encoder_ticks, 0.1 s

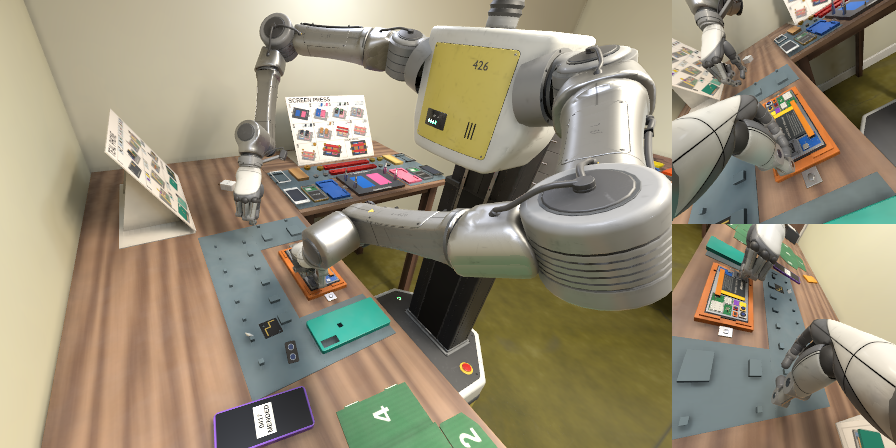R joints 77 69 -123 108 1 0 74, 546 -240 52, 0 0 -100, 50 87 0, 4, tips 17 36 122, 18 66 124, 7 47 79, -11 43 71. L joints 68 45 -96 113 80 -29 -9, 484 26 26, -14 -1 -99, -3 100 -1, 0, tips 19 -44 123, 20 -58 124, 7 -47 80, -11 -43 71. Torso joints 736. Base. Camera 744 495 528, -45 -71 -54, -86 50 7
2923,2830,644,3275,2055,2046,2894,4,17,36,122,18,66,124,7,47,79,-11,43,71,2821,2563,953,3333,2963,1721,1946,0,19,-44,123,20,-58,124,7,-47,80,-11,-43,71,736,0,0,2048

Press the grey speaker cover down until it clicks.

2923,2829,643,3275,2056,2046,2894,5,18,35,122,18,66,123,7,47,79,-11,43,71,2816,2560,951,3326,2962,1724,1941,0,20,-51,120,21,-51,120,7,-47,77,-11,-43,69,736,0,0,2048
